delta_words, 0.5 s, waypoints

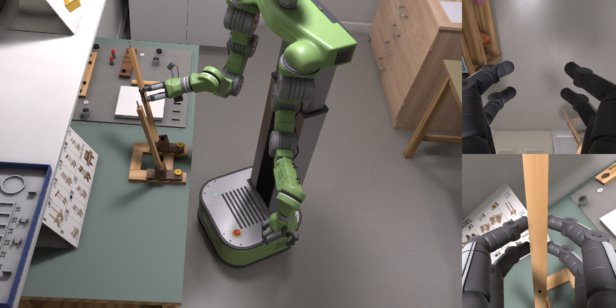R -189 1298 1383, -93 37 -1, 21 53 82, 16, tips 18 -17 145, 18 15 146, -18 15 146, -18 -16 146. L 319 1535 943, 0 100 0, 100 0 -3, 59, tips 19 38 146, 18 -38 146, -18 -38 146, -18 38 146. Base. Camera 1579, 7 76 65, 100 -10 0

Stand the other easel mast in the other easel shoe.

R right 31 down 4 near 31 tipaway 32 ccw 10 tipleft 9 close 15t500522489i500468482m500468482r500533482 L right 0 open 1t500500500i500499500m500500500r500501500 B500500500
